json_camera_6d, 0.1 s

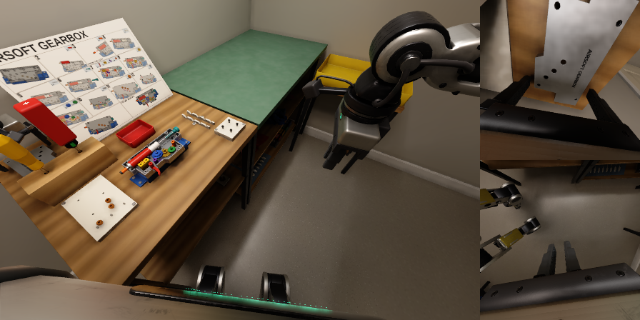R 193 -2 365, 0 61 79, 37 -73 57, 18. L -674 -19 536, -23 50 83, -46 70 -55, 110. Base. Head 6 52. Camera 438, 0 -62 -79
{"right": {"position": [0.193, -0.002, 0.365], "rotation": [-0.931, -0.287, 0.226, 0.365, -0.734, 0.572], "gripper": 0.018}, "left": {"position": [-0.674, -0.019, 0.536], "rotation": [0.857, 0.511, -0.073, -0.463, 0.698, -0.546], "gripper": 0.110}, "base": [0.000, 0.000, 0.000], "head": [0.105, 0.907]}

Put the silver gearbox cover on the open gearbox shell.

{"right": {"position": [0.192, -0.002, 0.365], "rotation": [-0.931, -0.287, 0.226, 0.366, -0.734, 0.572], "gripper": 0.018}, "left": {"position": [-0.674, -0.014, 0.543], "rotation": [0.857, 0.511, -0.073, -0.463, 0.698, -0.546], "gripper": 0.110}, "base": [0.000, 0.000, 0.000], "head": [0.104, 0.907]}
